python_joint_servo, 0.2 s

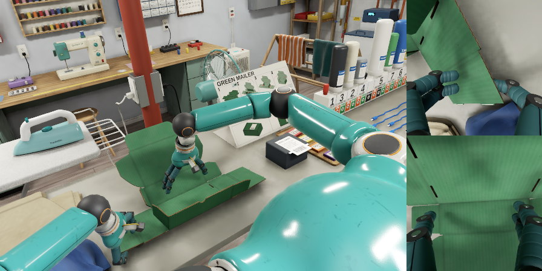R joints 113 43 -79 88 82 -82 -14, 580 -41 67, 21 -1 -98, 9 100 1, 126, tips 0 -75 145, 12 73 147, -12 74 147. L joints 82 83 -64 121 77 -58 22, 503 215 22, 30 -26 -92, -71 59 -40, 46, tips 0 32 130, 12 -31 131, -12 -31 131. Torso joints 395. Base. Camera -115 323 674, 73 -47 -49, -59 -80 -9
right.servo_j([1.964, 0.743, -1.376, 1.529, 1.431, -1.437, -0.247])
right.gripper.move(0.126)
right.move_thumb(0.000, -0.075, 0.145)
right.move_index(0.012, 0.073, 0.147)
right.move_middle(-0.012, 0.074, 0.147)
left.servo_j([1.430, 1.443, -1.109, 2.106, 1.351, -1.017, 0.376])
left.gripper.move(0.046)
left.move_thumb(0.000, 0.032, 0.130)
left.move_index(0.012, -0.031, 0.131)
left.move_middle(-0.012, -0.031, 0.131)
torso.move(0.395)
base.move(0.000, 0.000, 0.000)

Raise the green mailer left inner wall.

right.servo_j([1.917, 0.760, -1.355, 1.566, 1.525, -1.468, -0.249])
right.move_index(0.012, 0.074, 0.147)
left.servo_j([1.431, 1.444, -1.108, 2.107, 1.352, -1.018, 0.377])
left.move_middle(-0.012, -0.031, 0.130)
